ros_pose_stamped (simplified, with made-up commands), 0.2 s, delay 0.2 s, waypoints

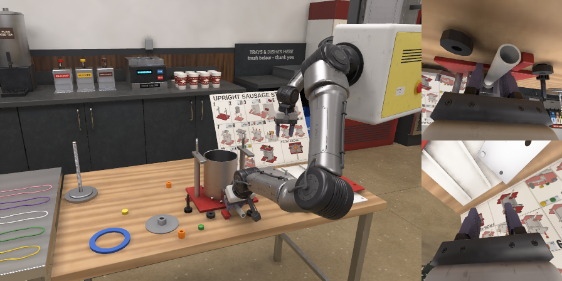R 412 -51 188, 1 0 -100, 61 79 1, 48. L 261 363 35, 55 -15 -82, 26 97 0, 34. Base. Camera -524 1037 631, 77 -55 -33, -58 -81 1
right_pose: {position: {x: 0.4115, y: -0.0505, z: 0.1883}, orientation: {x: 0.323, y: 0.946, z: 0.003, w: 0.003}}
right_gripper: {position: 0.0484}
left_pose: {position: {x: 0.2612, y: 0.3631, z: 0.0345}, orientation: {x: 0.125, y: 0.945, z: -0.040, w: 0.299}}
left_gripper: {position: 0.0344}
base: {forward: 0.0000, left: 0.0000, turn_left: 0.000}

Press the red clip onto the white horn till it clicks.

right_pose: {position: {x: 0.4121, y: -0.0494, z: 0.1889}, orientation: {x: 0.320, y: 0.948, z: -0.002, w: 0.003}}
left_pose: {position: {x: 0.2510, y: 0.3665, z: 0.0655}, orientation: {x: 0.127, y: 0.945, z: -0.044, w: 0.297}}
base: {forward: -0.0001, left: -0.0002, turn_left: 0.000}
